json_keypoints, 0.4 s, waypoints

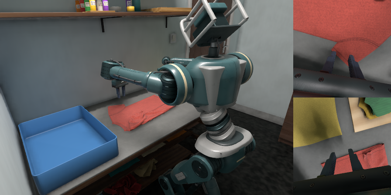R 538 -134 84, -7 -2 -100, -99 -12 7, 34. L 570 247 96, 0 0 -100, -29 96 0, 34. Base. Camera -517 669 570, 80 -46 -40, -51 -86 -4
{"right": {"points": [545.6, -131.9, 204.0, 564.4, -130.8, 82.4, 510.9, -137.0, 86.1]}, "left": {"points": [569.4, 246.1, 216.0, 562.2, 272.3, 96.0, 577.7, 220.8, 95.9]}, "base": [0.0, 0.0, 0.000]}

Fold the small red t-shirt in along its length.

{"right": {"points": [548.7, -129.1, 164.0, 567.5, -128.0, 42.5, 514.0, -134.2, 46.2]}, "left": {"points": [571.1, 249.1, 175.0, 562.3, 274.8, 55.1, 580.9, 224.3, 55.0]}, "base": [0.2, 0.1, 0.000]}
